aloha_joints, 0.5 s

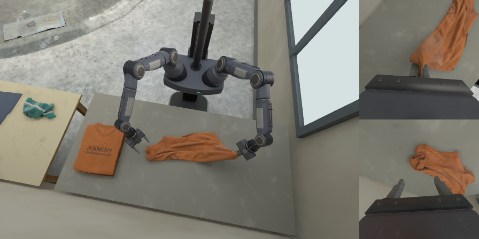R joints 15 55 -2 60 17 53 -88, 659 -261 955, 26 46 -85, -87 50 0, 80. L joints 14 46 -6 62 14 59 -82, 637 317 1017, 26 -37 -89, -82 -57 0, 4. Torso joints 590. Base. Camera 893 -28 2069, -38 -2 -92, -16 99 4
[0.247, 0.802, -0.109, 1.083, 0.240, 1.029, -1.427, 0.03, 0.260, 0.959, -0.030, 1.054, 0.296, 0.928, -1.529, 0.73, 0.590, 0.000, 0.000, 0.000]

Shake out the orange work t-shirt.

[0.135, 0.562, -0.093, 1.217, 0.244, 1.065, -1.274, 0.00, 0.338, 0.817, 0.050, 1.194, 0.357, 0.944, -1.615, 0.73, 0.590, 0.000, 0.000, 0.000]
